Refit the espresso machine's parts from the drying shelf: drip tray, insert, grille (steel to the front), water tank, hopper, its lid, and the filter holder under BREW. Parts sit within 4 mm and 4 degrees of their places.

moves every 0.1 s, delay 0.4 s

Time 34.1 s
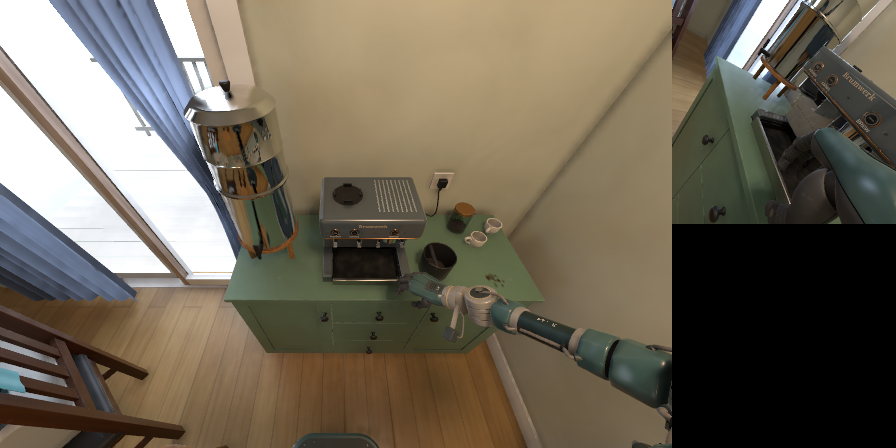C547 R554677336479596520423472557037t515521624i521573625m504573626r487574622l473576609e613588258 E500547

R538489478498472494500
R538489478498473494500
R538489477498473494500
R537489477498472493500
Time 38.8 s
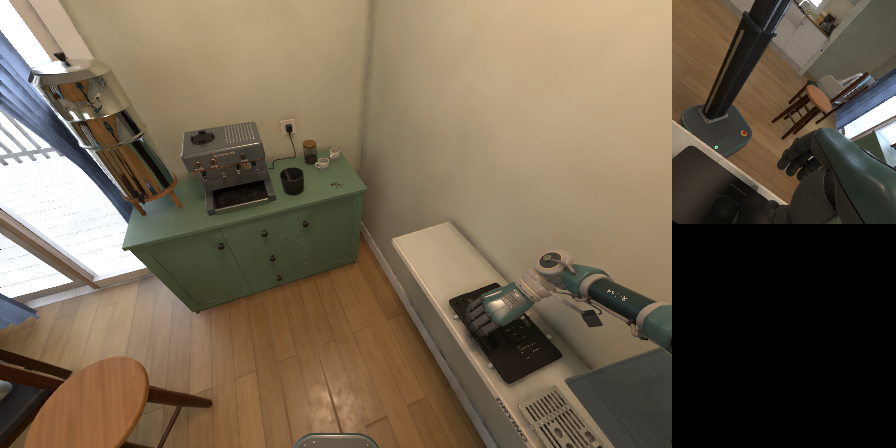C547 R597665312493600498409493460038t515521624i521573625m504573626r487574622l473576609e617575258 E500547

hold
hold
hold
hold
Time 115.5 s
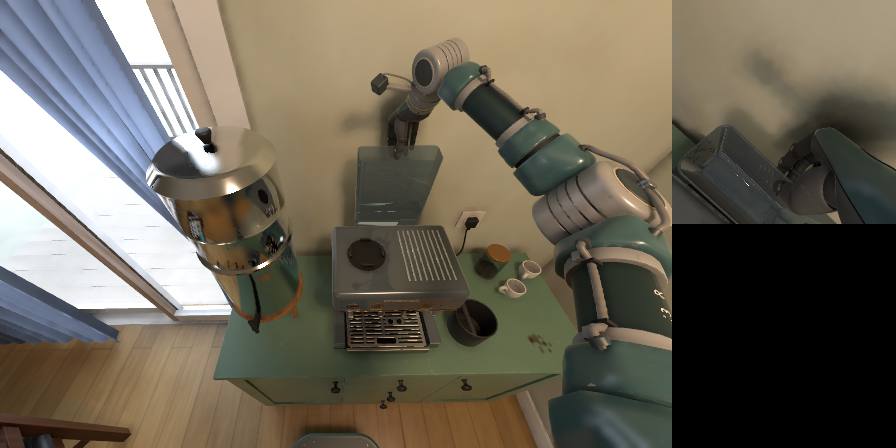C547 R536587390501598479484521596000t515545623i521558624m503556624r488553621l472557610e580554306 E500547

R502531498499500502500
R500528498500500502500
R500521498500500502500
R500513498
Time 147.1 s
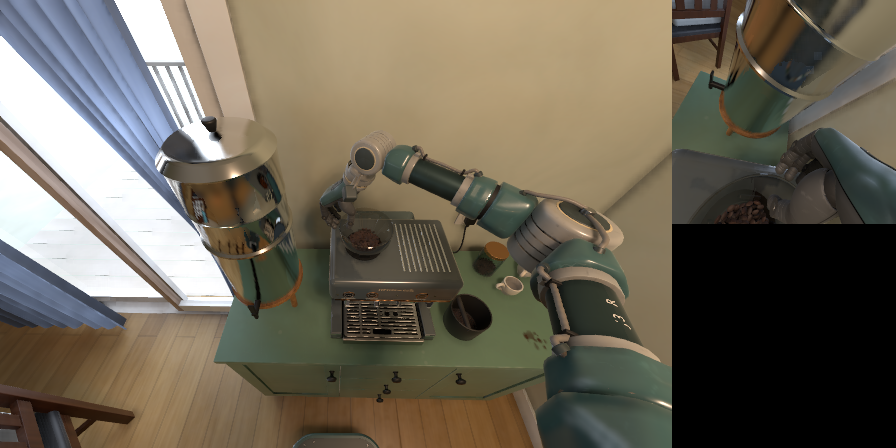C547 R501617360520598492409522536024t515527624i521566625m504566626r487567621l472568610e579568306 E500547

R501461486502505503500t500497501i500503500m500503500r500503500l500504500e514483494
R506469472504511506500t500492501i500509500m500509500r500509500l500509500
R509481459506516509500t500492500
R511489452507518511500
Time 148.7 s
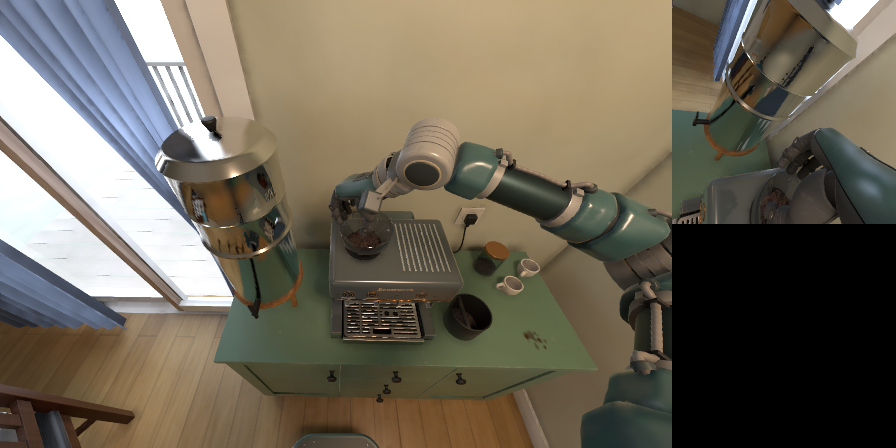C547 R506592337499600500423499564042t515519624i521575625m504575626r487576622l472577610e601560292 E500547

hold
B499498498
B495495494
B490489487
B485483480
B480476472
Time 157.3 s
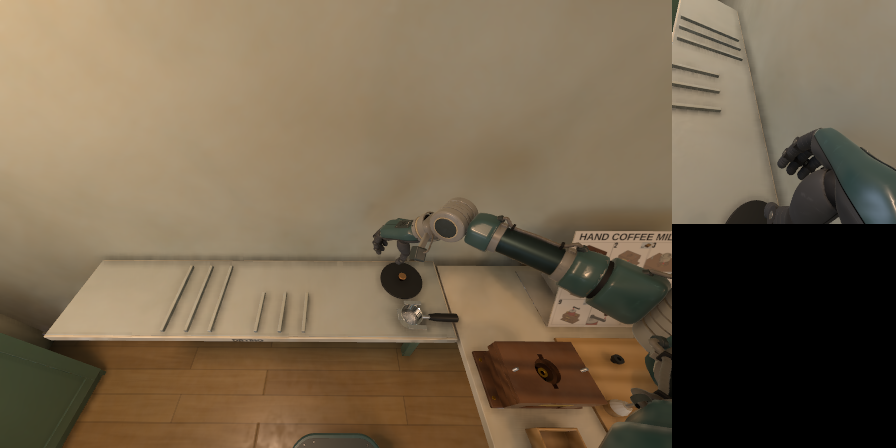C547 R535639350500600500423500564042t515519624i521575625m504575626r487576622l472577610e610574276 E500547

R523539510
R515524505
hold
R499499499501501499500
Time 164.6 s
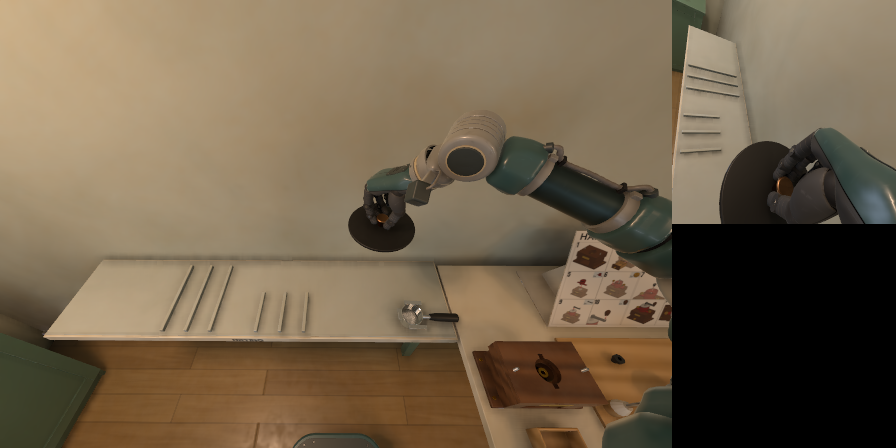C547 R521590339500600499423500564014t516530624i521557625m504560626r487552622l473554609e609559282 E500547

B506529525
Rt500514496i500494498 B507537531
Rt500511497i500496499m501491496 B509543537
B510549543
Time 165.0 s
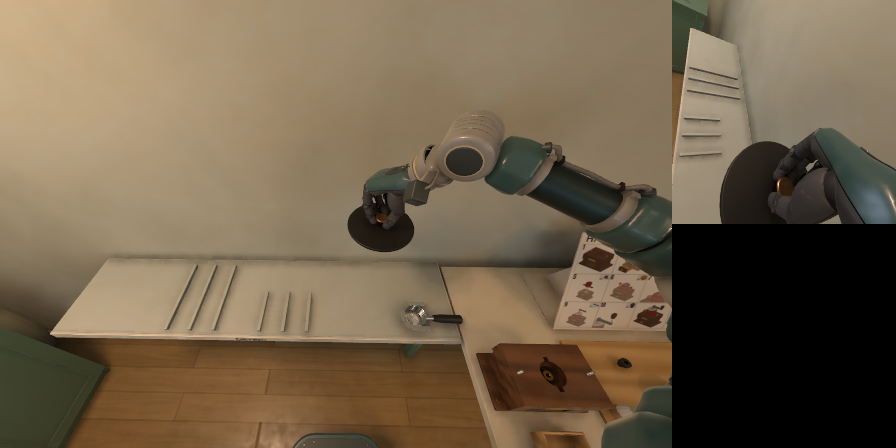C547 R520590339499600499423500564014t515530624i521557625m504560626r487552622l473554609e608559282 E500547

B511555548
B512560552
B512563555
B512566558
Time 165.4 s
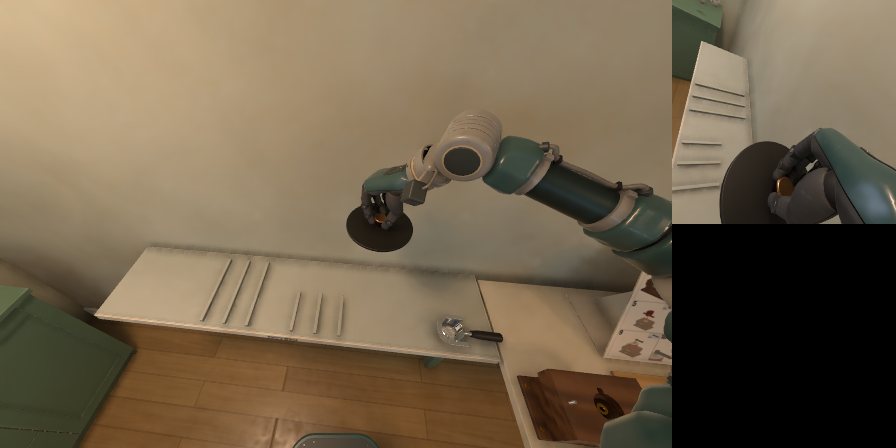C547 R520590339500600499423500564014t515529624i521557625m504560626r487552622l473554609e611559280 E500547

B512569560
B513571562
B513571562
B513570561
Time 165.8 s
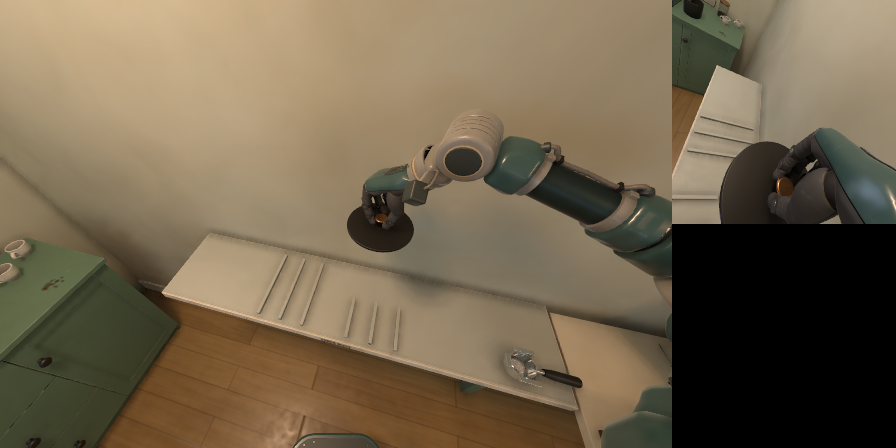C547 R520591338500600499423500564014t515529624i521557626m504560626r487552622l473554609e613559279 E500547

B512568559
B512565557
B512561554
B511557550
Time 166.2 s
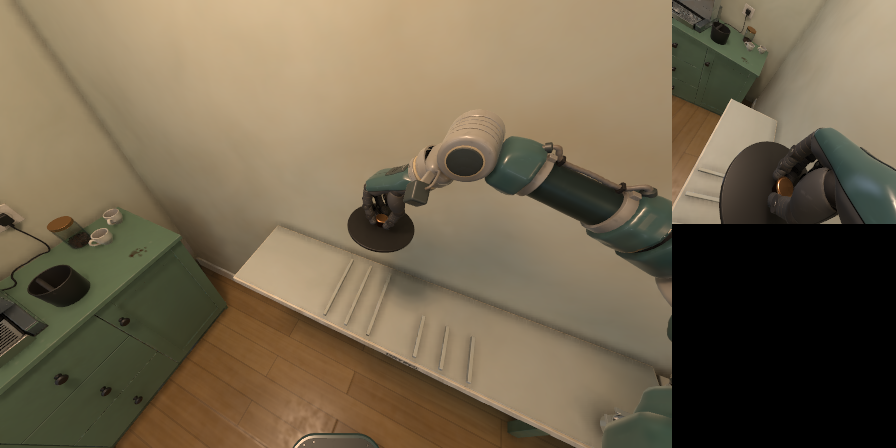C547 R520590338500600499423500564014t515529624i521557626m504560626r487552622l473554609e614558278 E500547

B510551545
B509545540
R500499498 B508539534
B507532528
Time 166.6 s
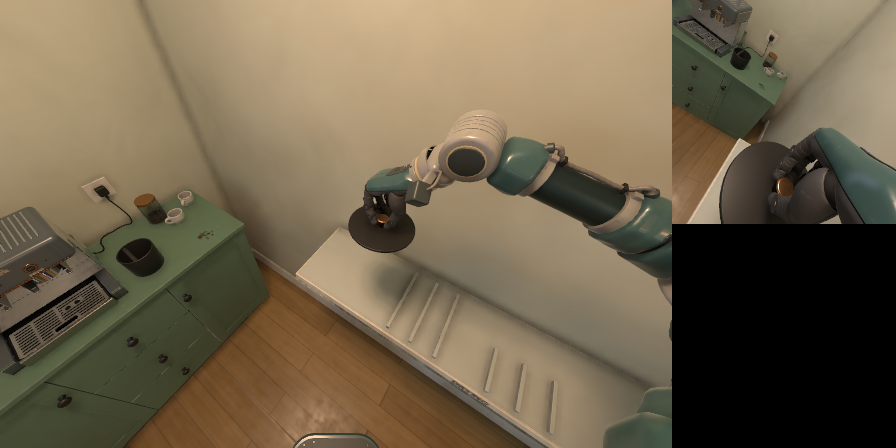C547 R521590338500600499423500564014t515529624i521557626m504560626r487552622l473554609e614559279 E500547

B505524521
B504515514
B502507507
B502503504
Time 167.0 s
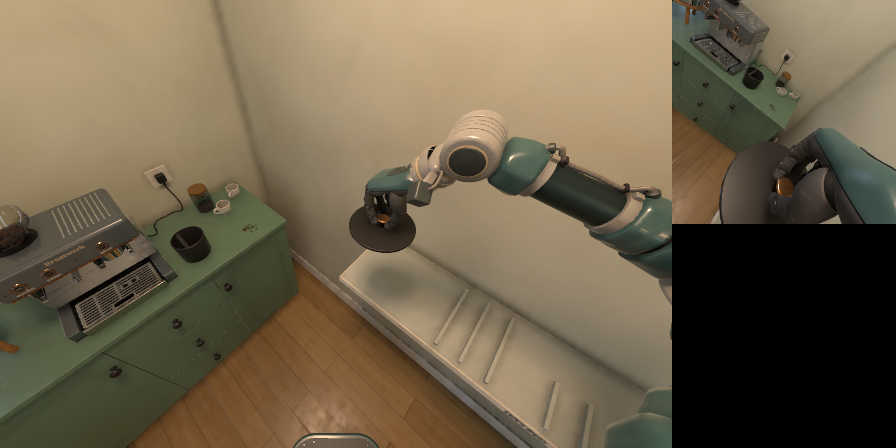C547 R521590338500600499423500564014t515529624i521557626m504560626r487552622l473554609e612559280 E500547

B505506506
B511513513
B516521521
B521527528
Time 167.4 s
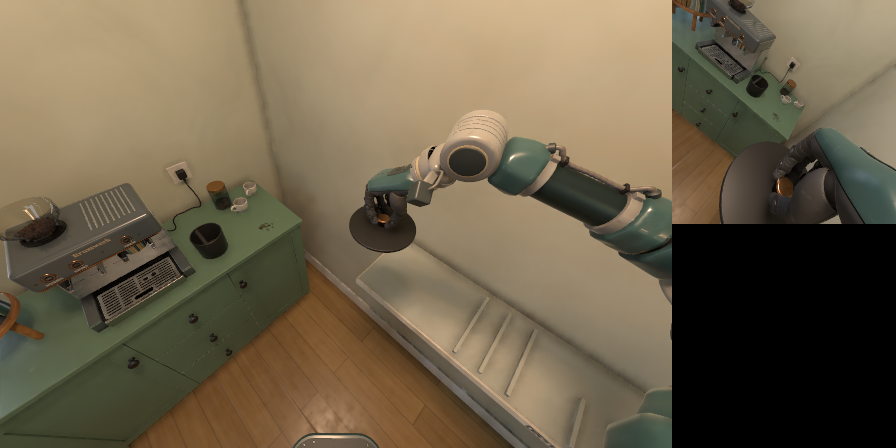C547 R521590338500600499423500564014t515529624i521557626m504560626r487552622l473554609e610559281 E500547

B525533533
B529538538
B532542543
B534546547
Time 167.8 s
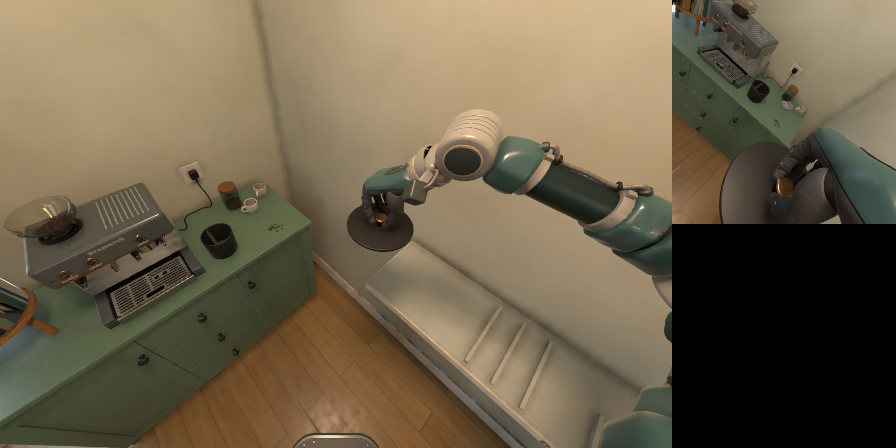C547 R519590339500600499423500564014t515529624i521557626m504560626r487552622l473554609e609559281 E500547

B537550551
B539554554
B541556556
B542558558
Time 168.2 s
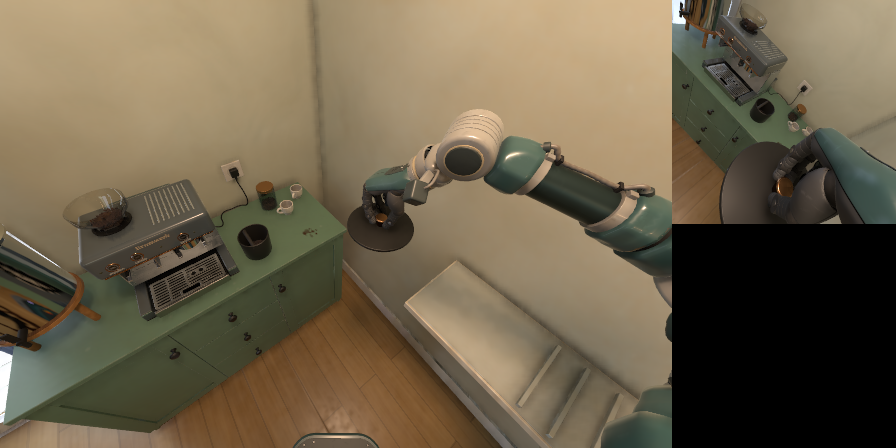C547 R520590339500600499423500564014t515529624i521557626m504560626r487552622l473554609e611559279 E500547

B542558559
B542558559
B542558558
B541557556
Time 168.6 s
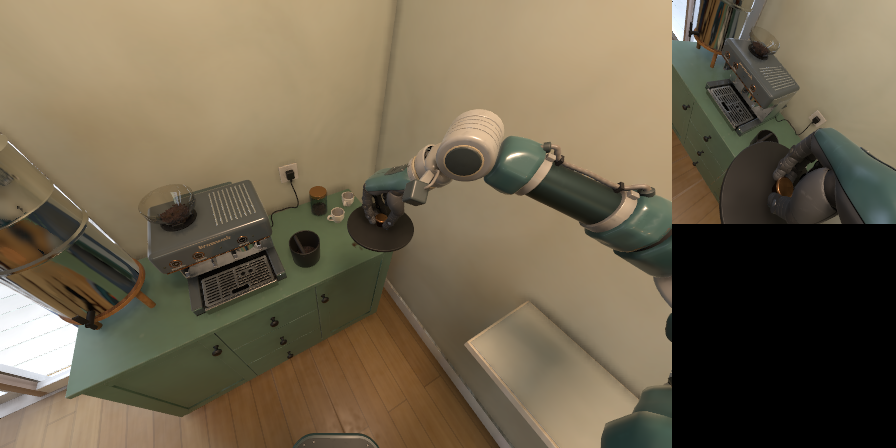C547 R520591339500600499423500564014t515529624i521557626m504560626r487552622l473554609e612559277 E500547

B540554554
B538551552
B535547549
B532543544
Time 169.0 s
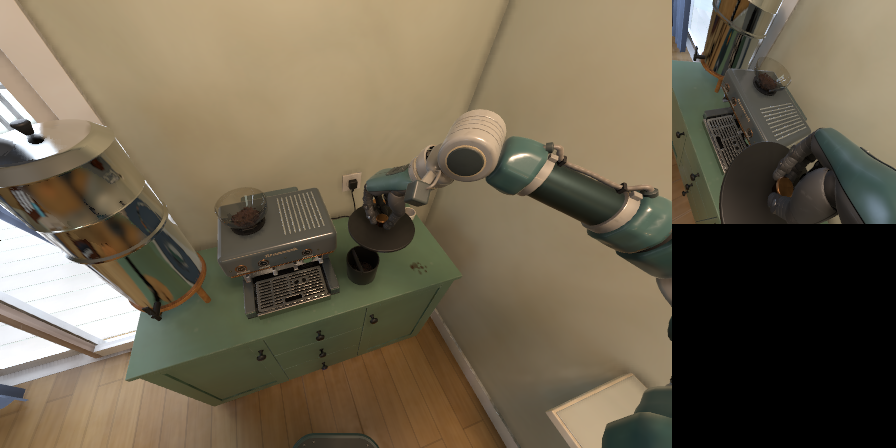C547 R520590338500600499423500564014t515529624i521557626m504560626r487552622l473554609e613558277 E500547

B529538539
B525533534
B521528528
B517522522
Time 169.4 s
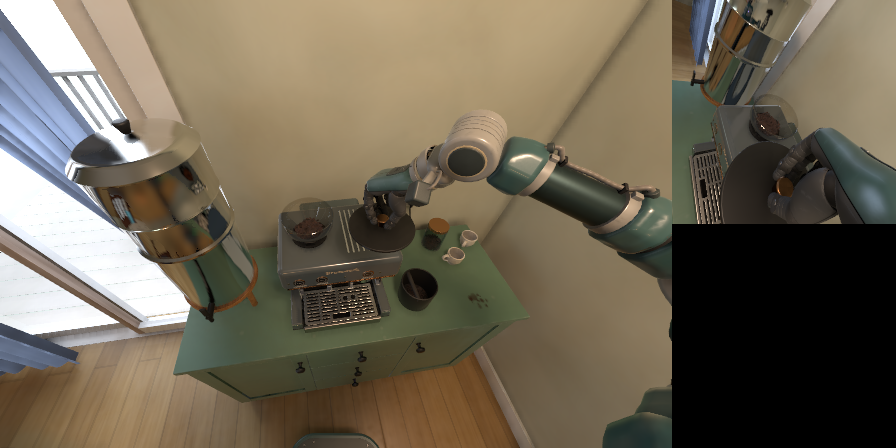C547 R521590338500600499423500564014t515529624i521557626m504560626r487552622l473554609e613558277 E500547

B512515516
B507508510
hold
hold
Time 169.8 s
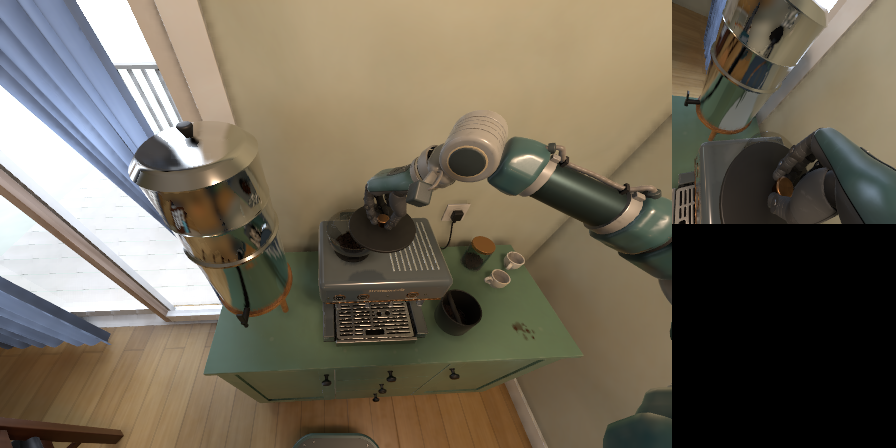C547 R521590338500600499423500564014t515529624i521557626m504560626r487552622l473554609e611558279 E500547

hold
hold
hold
hold
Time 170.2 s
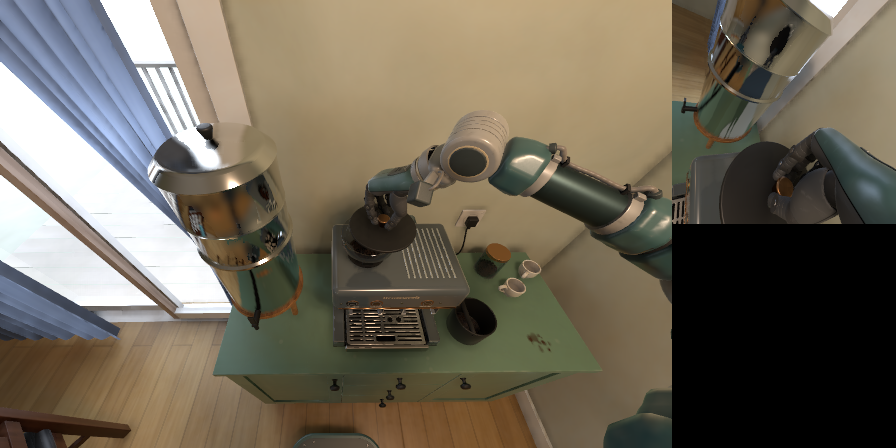C547 R521590338500600499423500564014t515529624i521557626m504560626r487552622l473554609e610558281 E500547

hold
hold
R494508507
R489517515501499500500
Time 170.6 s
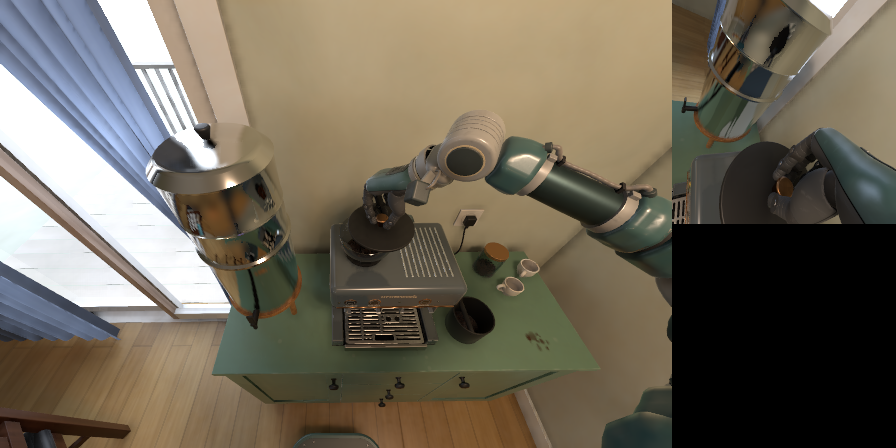C547 R520590339500600499423500564014t515529624i521557626m504560626r487552622l473554609e609559282 E500547

R487522519
R488521518501499501500
R492518511
R496516503
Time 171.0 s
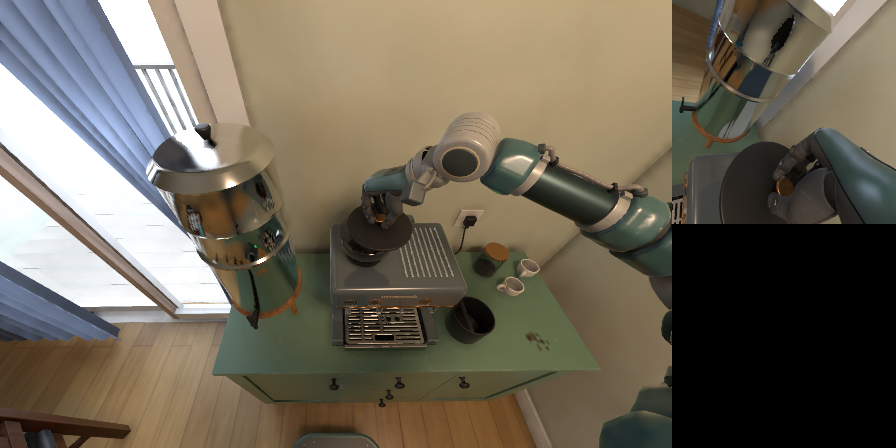C547 R519593341500600500423500564014t515529624i521557626m504560626r487552622l473554609e608559283 E500547

R498513499
R498510499
R499508499
R499506499
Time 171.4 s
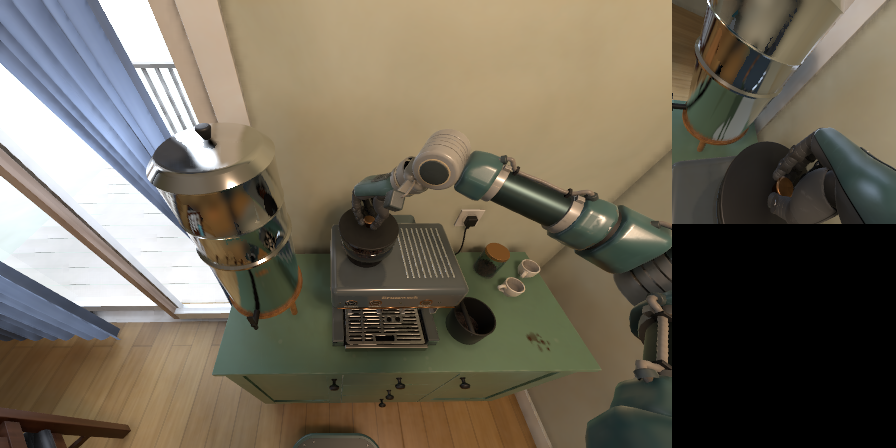C547 R516602347499600500422499563014t515529624i521557626m504560626r487552622l473554609e604564287 E500547

R499504499
Rt501512497
Rt501514496i500495498
Rt501516496m500490496
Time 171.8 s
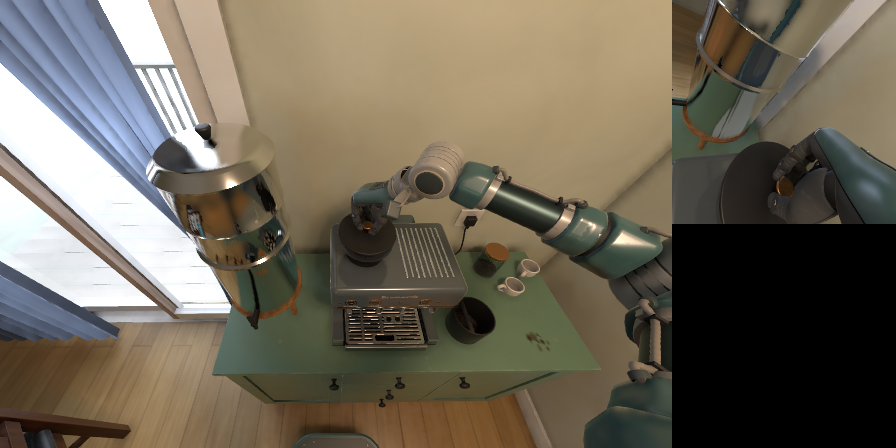C547 R515606347499600500422499563014t515529624i521557625m504560626r487552622l473554609e604566287 E500547

R499501498t500512497i500496499m500493497
R499500498t500504499i500499500m500498499
R499499498t500499500i500501500m501501500r500501500l500501500
R499498498t500498500i499502500m501501500r500502500l500502500
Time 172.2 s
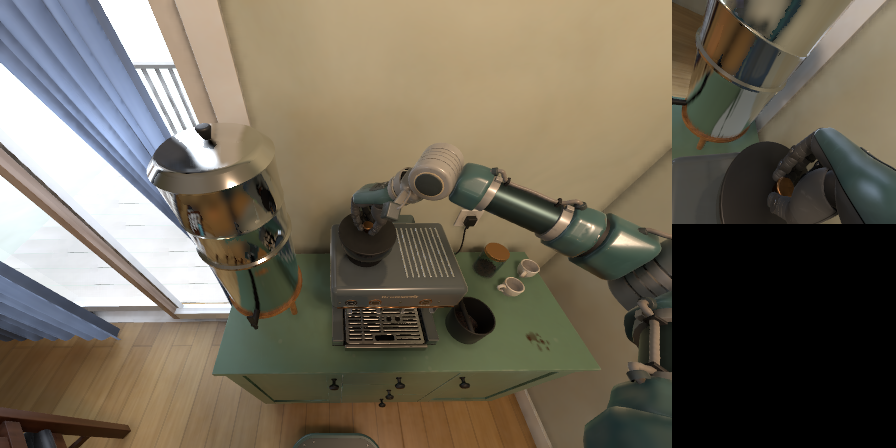C547 R515606348499600501422498563013t516529624i521556625m504559625r487552622l473554609e604566287 E500547

R498497499t500498500i499502500m500502500r500503500l500503500
R498497499t500498500i500503500m500502500r500503500l500503500
Rt500495500i500507500m500507500r500507500l500507500
R499497498t499491500i500514500m500511500r500515500l500513501
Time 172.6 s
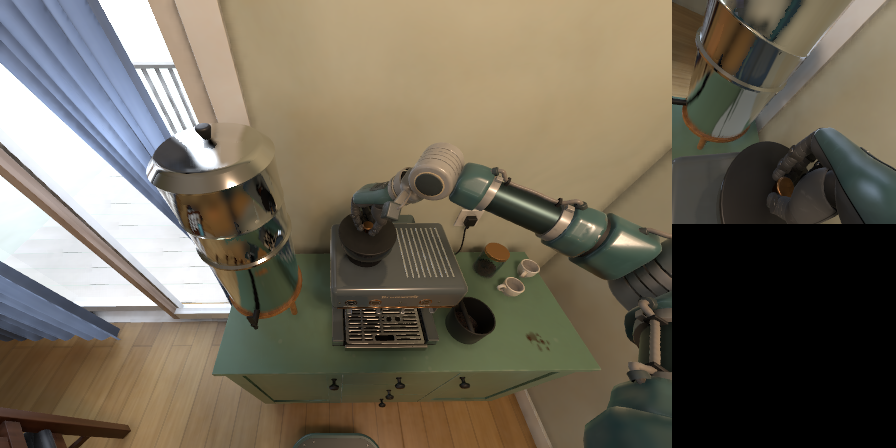C547 R515606347499600501422499563016t516528624i521557625m504561625r487553622l473555609e604566287 E500547

Ri500513500m500510500l499512501
R499498499t499497500r500511500l500511500
R499496499r500507500l500508499
R499488498
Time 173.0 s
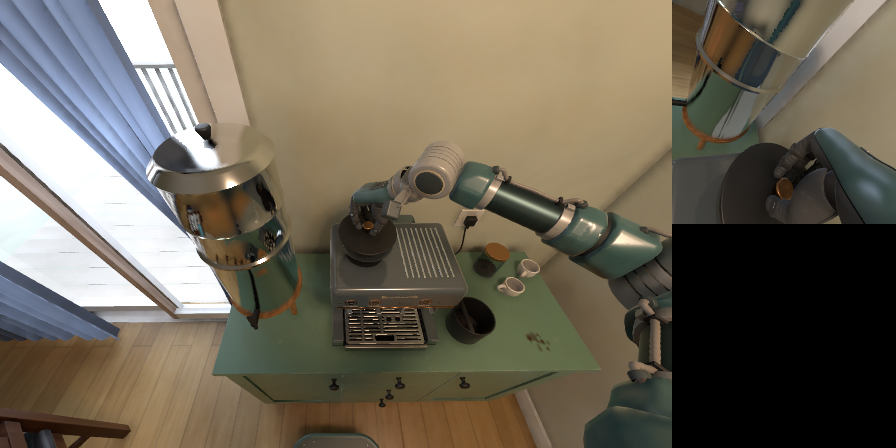C547 R515606347499600500422499563025t516524624i521562625m504566625r487558622l473561609e604566287 E500547

R499480494t500502500i500499500m500499500r500502500l500502500
R503475479t500501500
R508474463e516485481
R511474453
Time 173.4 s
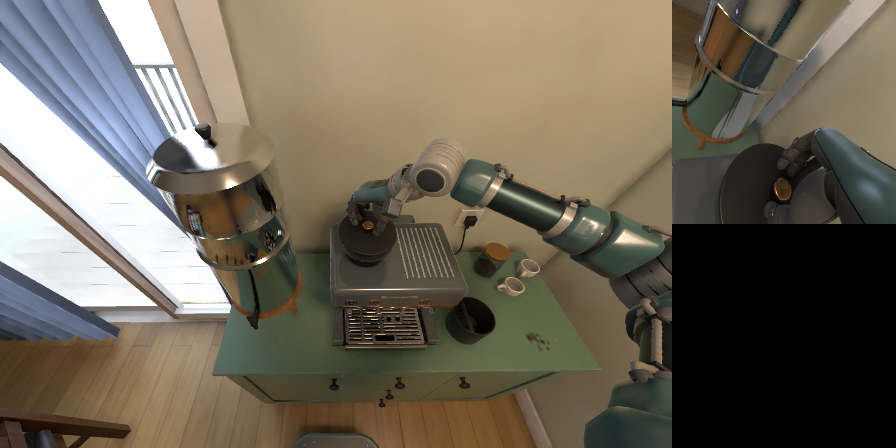C547 R515604347499600500422499563039t515519624i521573625m504574625r487573622l473574609e604566287 E500547

R510477454
R505487471
R501496490
hold
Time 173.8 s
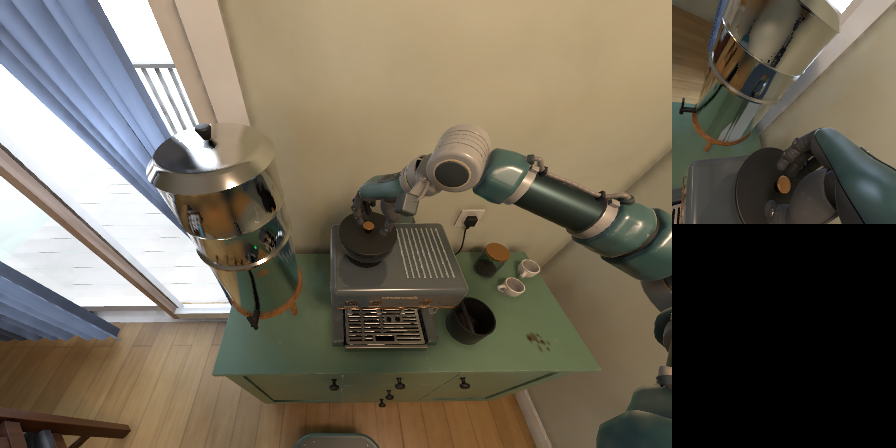C547 R518594337499600501422498563037t515520624i521572625m504573625r487574622l473575609e608561283 E500547

hold
Ri500501500
Rt500497500i500505501m500502500r500499500
Rt500487501i501515502m501511501r501486493l501494499
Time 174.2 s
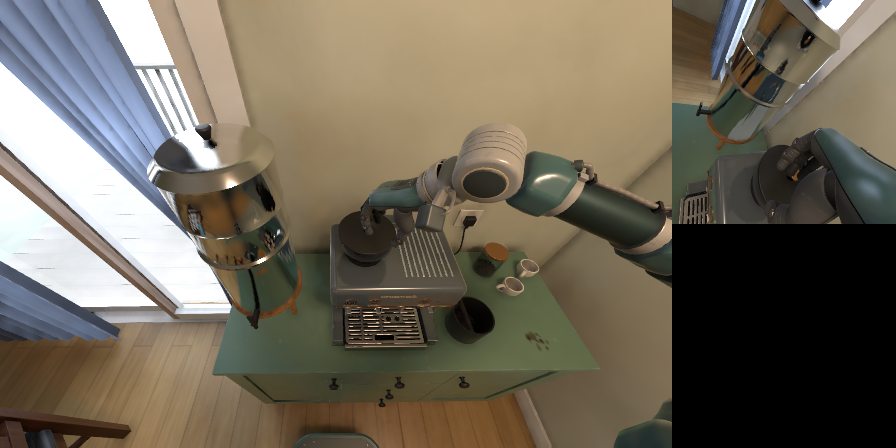C547 R521589328499600501422498563037t515520624i521572625m504573625r487574622l473575609e612558277 E500547

Rt500476501i502526501m501522502r502470476l504478490
Rt500472498i502526498m502528500r502469457l507464469
Rt500480497i502518496m502523498r502482454l504472458
Rl502488465
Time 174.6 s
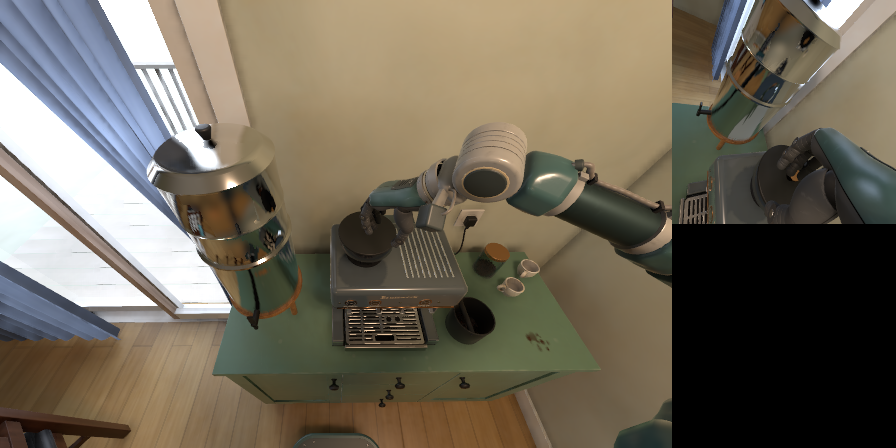C547 R521589328499600500422499563041t515519624i521576626m504574625r487573621l473575609e612558277 E500547

Rl500498483
Rr500501497l501500495
Ri500504499r500500498l501500498
Rr500500499l501500498
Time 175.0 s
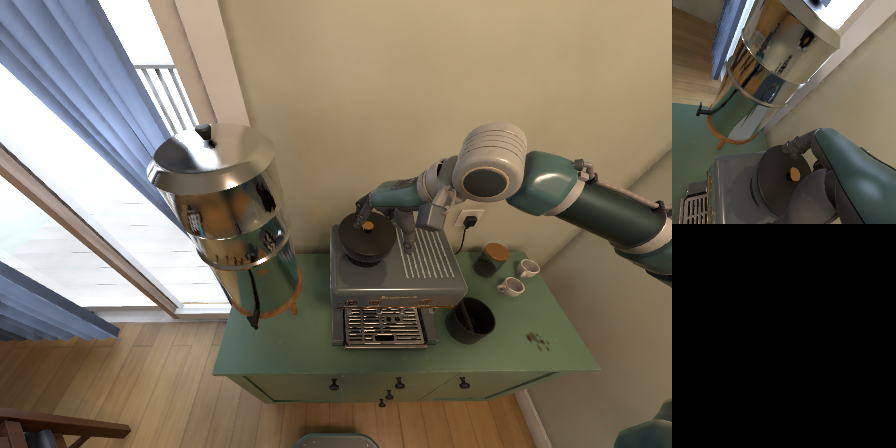C547 R521589328499600500422499563096t515490624i523602626m506604626r490539573l479538573e612558276 E500547

B499499499
Rl500500498 B497496495
B494491489
B491486483
